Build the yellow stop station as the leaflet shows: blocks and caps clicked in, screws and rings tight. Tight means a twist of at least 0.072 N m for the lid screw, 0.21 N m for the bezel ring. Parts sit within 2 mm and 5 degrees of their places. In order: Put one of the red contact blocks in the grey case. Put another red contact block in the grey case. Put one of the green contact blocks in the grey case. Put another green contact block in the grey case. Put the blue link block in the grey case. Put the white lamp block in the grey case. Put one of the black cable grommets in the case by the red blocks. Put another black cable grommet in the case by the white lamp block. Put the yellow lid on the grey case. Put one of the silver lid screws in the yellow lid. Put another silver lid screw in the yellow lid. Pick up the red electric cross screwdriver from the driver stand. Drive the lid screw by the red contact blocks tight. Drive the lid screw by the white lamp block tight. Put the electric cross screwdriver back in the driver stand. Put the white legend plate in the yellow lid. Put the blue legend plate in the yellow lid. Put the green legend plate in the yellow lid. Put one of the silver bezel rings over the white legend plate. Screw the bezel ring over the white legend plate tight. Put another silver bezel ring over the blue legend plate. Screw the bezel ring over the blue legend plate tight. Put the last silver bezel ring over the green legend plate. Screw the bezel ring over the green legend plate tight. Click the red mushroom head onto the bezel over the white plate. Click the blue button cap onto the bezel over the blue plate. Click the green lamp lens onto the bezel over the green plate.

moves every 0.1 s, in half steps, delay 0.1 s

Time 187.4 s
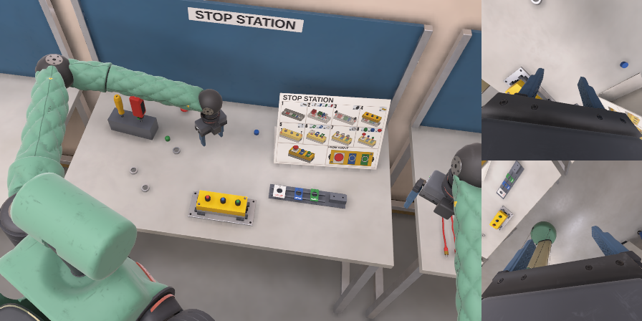C557 R612720356500600500581500441110e599721243 L484841491499600500578501563067e361756496

L609532442500464498500
L607538442500464498500
L607538440500464498500
L608536438500464498500
L607536440502466498500e630534475
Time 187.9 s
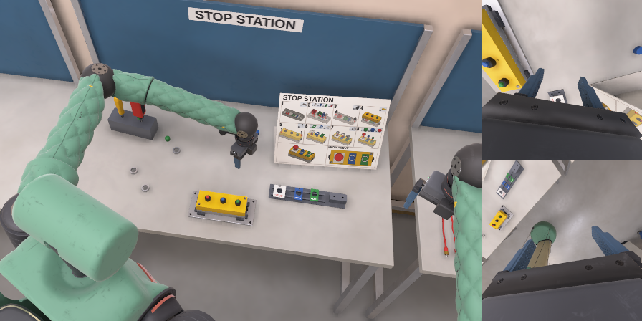C557 R612720356500600500581500441110e599721243 L515852475499600499552501585067e393766495

L605538440502466500500
L601540443500464500500
L594542448500464498500
L571544461502470498500
L545544475502478498500
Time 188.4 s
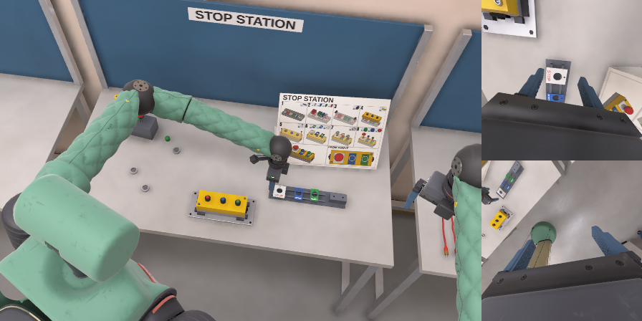C557 R613720356500600500581500441110e599720243 L542864461499600500522501598067e422776486

L520540485
L503530495
L498516500500500498500
L496506499
L498500498
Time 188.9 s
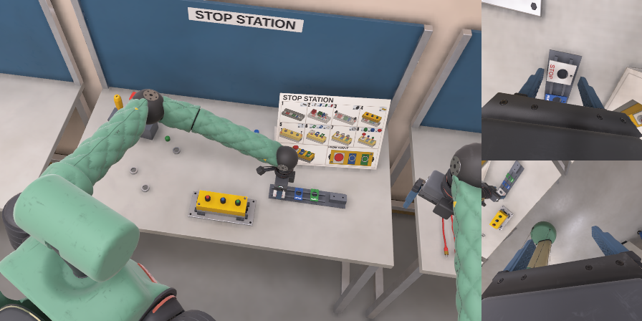C557 R612719356500600500581500441110e599720243 L545872459500600499517501599067e425781484

hold
L498498500
hold
hold
hold
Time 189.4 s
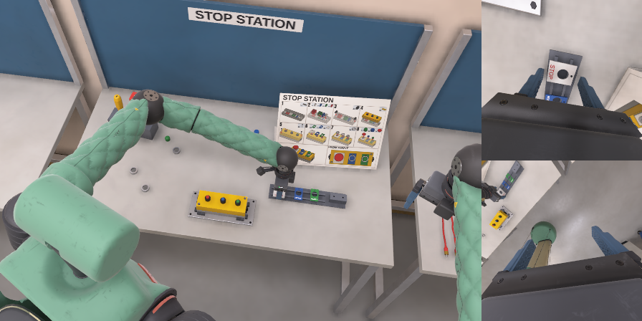C557 R612720356500600500581500441110e599720243 L545872459500600500517501599067e425781484

L496496501
L494496501
hold
hold
hold
L498502498500498500500
